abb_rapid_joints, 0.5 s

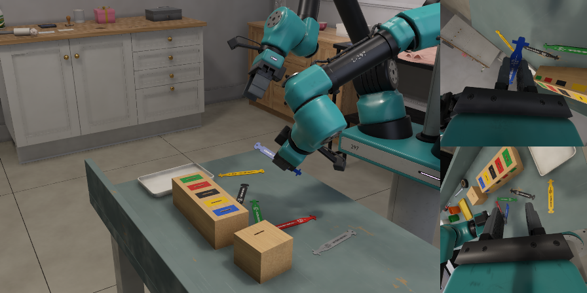R joints -18 27 114 -78 21 -68, 680 -97 242, 62 11 -78, -36 -84 -41, 42. L joints -11 51 71 27 65 -66, 698 38 114, -15 -68 -72, 88 25 -42, 17. Camera 1417 755 571, -55 -74 -39, -80 60 -1
T_ROB_R: MoveAbsJ [-18.4,26.7,113.7,-77.7,21.1,-68.0], vmax, fine, tool0;
T_ROB_R: g_MoveTo 42.2;
T_ROB_L: MoveAbsJ [-10.9,51.2,71.2,27.1,65.0,-66.4], vmax, fine, tool0;
T_ROB_L: g_MoveTo 16.7;

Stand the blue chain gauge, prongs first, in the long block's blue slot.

T_ROB_R: MoveAbsJ [-24.0,33.9,109.1,-81.1,20.3,-65.5], vmax, fine, tool0;
T_ROB_L: MoveAbsJ [-3.4,53.9,66.0,54.7,81.7,-94.0], vmax, fine, tool0;
T_ROB_L: g_MoveTo 0.0;
